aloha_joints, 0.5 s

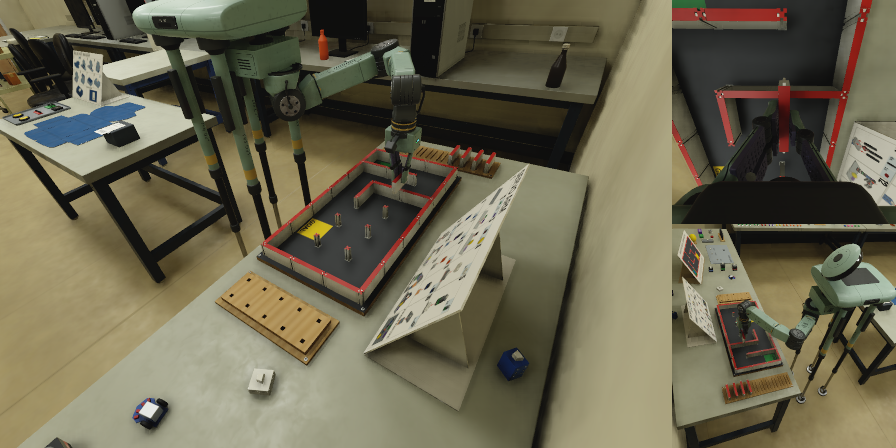R joints -51 105 84 110 75 91 30, 680 -48 873, 0 1 -100, 100 0 0, 11. Torso joints 597. Base. Camera 1021 -807 1382, -48 60 -64, 82 57 -7
[-0.883, 1.826, 1.473, 1.928, 1.302, 1.580, 0.517, 0.09, 0.597, 0.000, 0.000, 0.000]

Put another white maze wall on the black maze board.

[-0.571, 1.844, 1.524, 1.834, 1.297, 1.546, 0.308, 0.00, 0.596, 0.000, 0.000, 0.000]
